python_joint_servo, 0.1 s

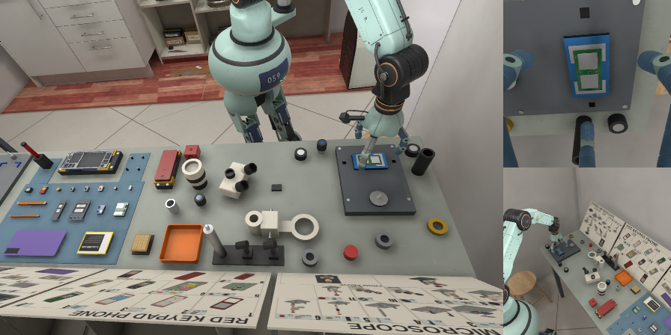R joints 8 48 80 0 48 -111, 583 -91 899, 0 -1 -100, -21 98 -1, 111, tips 0 -65 147, 55 32 147, -54 32 147. Torso joints 311. Base. Camera 810 -607 1514, -53 31 -79, 63 76 -13
arm.servo_j([0.147, 0.832, 1.391, 0.000, 0.830, -1.933])
arm.gripper.move(0.111)
arm.move_thumb(0.000, -0.065, 0.147)
arm.move_index(0.055, 0.032, 0.147)
arm.move_middle(-0.054, 0.032, 0.147)
torso.move(0.311)
base.move(0.000, 0.000, 0.000)

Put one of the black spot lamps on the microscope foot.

arm.servo_j([0.177, 0.813, 1.425, 0.004, 0.817, -1.846])
arm.gripper.move(0.096)
arm.move_thumb(0.000, -0.059, 0.147)
arm.move_index(0.046, 0.026, 0.147)
arm.move_middle(-0.045, 0.026, 0.147)
